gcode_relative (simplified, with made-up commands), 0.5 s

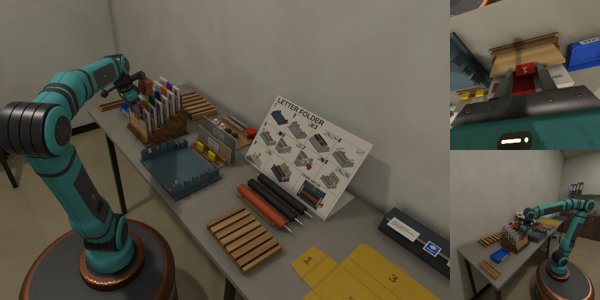R 379 265 129, 24 -2 -97, 8 100 0, 48. Camera -162 -809 802, 58 56 -59, 72 -69 6

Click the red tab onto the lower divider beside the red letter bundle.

G91 G1 X-4.2 Y0.6 Z18.3 A0.0 B0.0 C0.0 S47.9
